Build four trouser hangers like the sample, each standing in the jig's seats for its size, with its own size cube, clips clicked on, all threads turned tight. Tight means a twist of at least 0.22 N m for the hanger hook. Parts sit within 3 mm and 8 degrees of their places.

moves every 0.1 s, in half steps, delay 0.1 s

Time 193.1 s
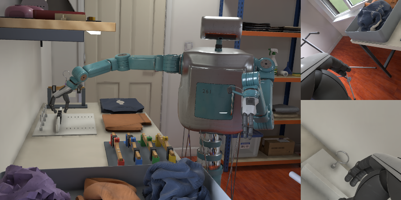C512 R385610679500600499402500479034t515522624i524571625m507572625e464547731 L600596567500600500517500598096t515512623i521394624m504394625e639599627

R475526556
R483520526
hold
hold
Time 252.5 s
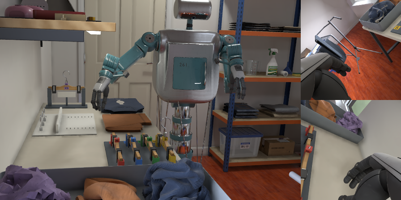C512 R445588618499600501455500411025t515527624i524567626m507567625e449561709 L604570633500600500487500599096t515512623i521394624m504394625e619571706

R401512559500520500500
R403514563500520500500
R405514564500520500500
R408512568500522502500
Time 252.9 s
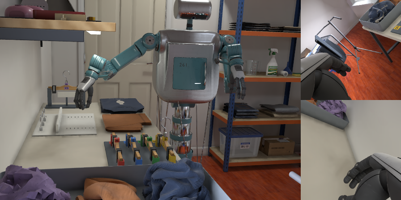C512 R425591630499600500442500418025t515527624i524567626m507567625e441559721 L604570633500600500487500599096t515512623i521394624m504394625e619571706

R408512572500522502500
R411512574500520500500
R413514576500520500500
R417514579502522500500
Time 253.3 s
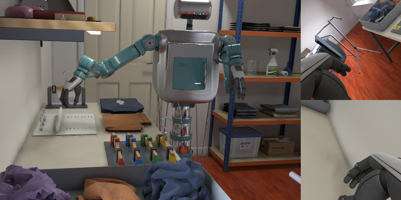C512 R405593645499600500431499428025t515527624i524567626m507567625e437559733 L604570633500600500487500599096t515512623i521394624m504394625e619571706

R420514581502522500500
R420514583500522500500
R422514584500522502500
R424514588500524502500
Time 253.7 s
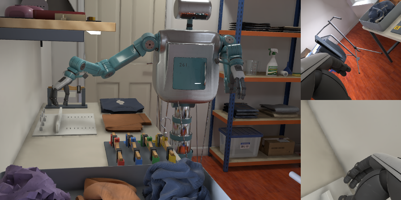C512 R388596662500600500420500439025t515527624i524567626m507567625e437560743 L605570633500600500487500599096t515512623i521394624m504394625e619571706

R426514588500524500500
R429516590502526500500
R431516589502526500500
R433516589500528502500
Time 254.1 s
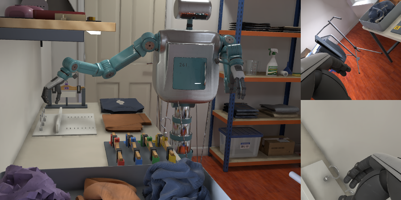C512 R373599681500600500411500454025t515527624i524567626m507567625e438561750 L604570633500600500487500599096t515512623i521394624m504394625e619571706

R438516586500530502500
R451516577500530500500
R464518565500526500500
R468526552
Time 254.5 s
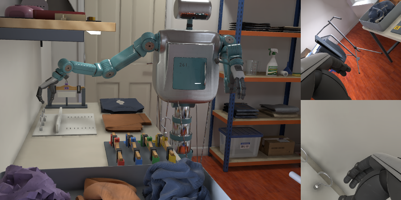C512 R360602698500600500404500473025t515527624i524567626m507567625e438561753 L604570633500600500487500599096t515512623i521394624m504394625e619571706

R469532540
R479522523
R491508507
hold
